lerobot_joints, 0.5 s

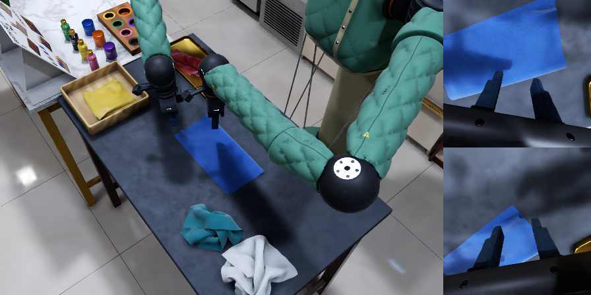R joints 88 38 -106 109 -93 75 91, 688 -97 92, -8 1 -100, -32 -95 1, 41. L joints 83 31 -101 121 76 -81 68, 587 -7 111, 3 0 -100, -42 -91 -1, 41. Torso joints 725. Base. Camera 992 712 1104, -30 -50 -81, -86 51 0
{"right_j1.pos": 87.8, "right_j2.pos": 37.9, "right_j3.pos": -106.1, "right_j4.pos": 109.5, "right_j5.pos": -93.4, "right_j6.pos": 74.7, "right_j7.pos": 90.6, "right_grip.pos": 38, "left_j1.pos": 83.4, "left_j2.pos": 30.5, "left_j3.pos": -100.9, "left_j4.pos": 120.9, "left_j5.pos": 75.5, "left_j6.pos": -81.1, "left_j7.pos": 67.7, "left_grip.pos": 38, "t1.pos": 725.5, "forward.pos": 0.0, "left.pos": 0.0, "turn_left.pos": 0.0}

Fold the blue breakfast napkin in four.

{"right_j1.pos": 86.0, "right_j2.pos": 37.5, "right_j3.pos": -106.9, "right_j4.pos": 110.4, "right_j5.pos": -97.4, "right_j6.pos": 71.7, "right_j7.pos": 75.0, "right_grip.pos": 38, "left_j1.pos": 79.4, "left_j2.pos": 23.4, "left_j3.pos": -100.2, "left_j4.pos": 118.0, "left_j5.pos": 72.2, "left_j6.pos": -83.7, "left_j7.pos": 92.0, "left_grip.pos": 38, "t1.pos": 725.0, "forward.pos": 0.0, "left.pos": 0.0, "turn_left.pos": 0.0}
